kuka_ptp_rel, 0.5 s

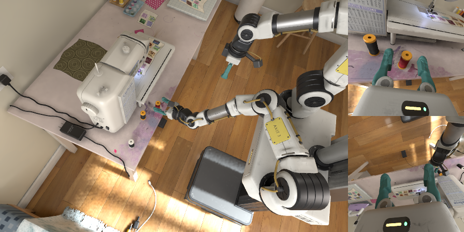R joints -9 -4 -10 129 -1 55 -1, 355 -191 316, 0 0 -100, 0 100 0, 72. L joints -67 90 -40 89 36 -40 -147, 565 -58 57, 92 -19 -34, -20 -98 0, 52. Torso joints 691. Camera 413 401 950, 7 -44 -90, -91 -39 12

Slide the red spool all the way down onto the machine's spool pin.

R: PTP_REL {A1 0.00, A2 -0.05, A3 0.00, A4 0.04, A5 -0.01, A6 -0.01, A7 0.01}
L: PTP_REL {A1 2.37, A2 3.94, A3 -0.30, A4 -6.70, A5 2.22, A6 1.79, A7 -1.93}
